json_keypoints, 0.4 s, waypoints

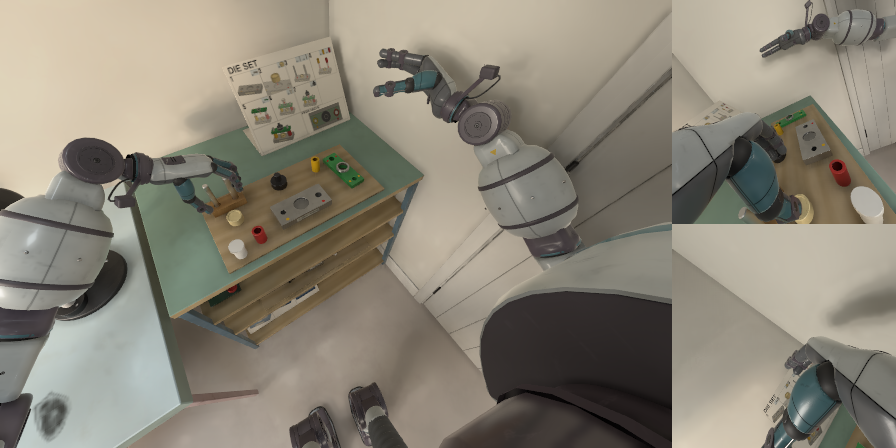R 680 -373 366, 56 83 -1, 83 -56 6, 119, tips 21 -14 152, 30 130 154, 6 130 155. L 672 84 146, -3 -23 -97, -32 92 -21, 74, tips 22 -11 153, 30 -105 155, 6 -105 154. Base. Camera 168 -28 653, 50 -22 -84, -40 -92 0
{"right": {"points": [612.8, -472.6, 367.1, 622.2, -334.3, 361.6, 737.4, -411.7, 369.4], "thumb": [21.3, -13.6, 151.9], "index": [29.9, 129.6, 153.6], "middle": [5.8, 130.2, 154.5]}, "left": {"points": [675.4, 111.6, 262.4, 657.1, 127.1, 135.9, 687.0, 40.6, 155.6], "thumb": [21.7, -11.1, 153.2], "index": [29.8, -105.3, 154.9], "middle": [6.0, -105.0, 154.4]}, "base": [0.0, 0.0, 0.000]}

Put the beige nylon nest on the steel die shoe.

{"right": {"points": [612.6, -472.7, 367.2, 621.9, -334.4, 361.8, 737.2, -411.7, 369.6], "thumb": [21.2, -13.5, 151.9], "middle": [5.7, 130.2, 154.5]}, "left": {"points": [682.0, 89.2, 194.6, 684.3, 137.4, 75.2, 696.2, 44.4, 74.7], "thumb": [21.8, -10.8, 153.2], "index": [29.7, -105.4, 154.9], "middle": [5.9, -105.1, 154.5]}, "base": [0.1, 0.0, 0.000]}
